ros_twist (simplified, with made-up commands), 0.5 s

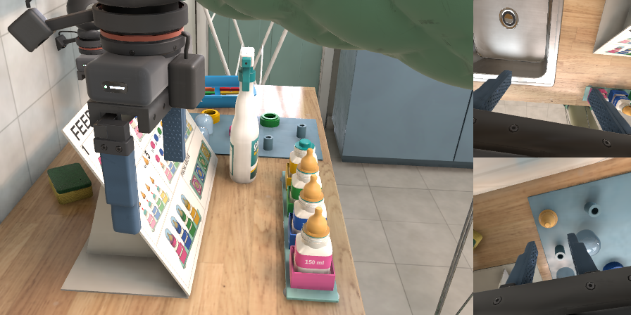R 990 -67 1009, -1 0 -100, 14 -99 0, 44. L 634 527 1207, 0 0 -100, 0 -100 0, 110. Base. Camera 491 874 1430, 17 -86 -48, -98 -20 2

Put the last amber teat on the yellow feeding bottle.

right_twist: {linear: {x: 0.020, y: 0.007, z: -0.035}, angular: {x: 0.00, y: 0.00, z: 0.00}}
right_gripper: {position: 0.044}
left_twist: {linear: {x: -0.001, y: -0.002, z: 0.002}, angular: {x: 0.00, y: 0.00, z: 0.00}}
left_gripper: {position: 0.110}
cmd_vel: {linear: {x: 0.000, y: 0.000}, angular: {z: 0.000}}
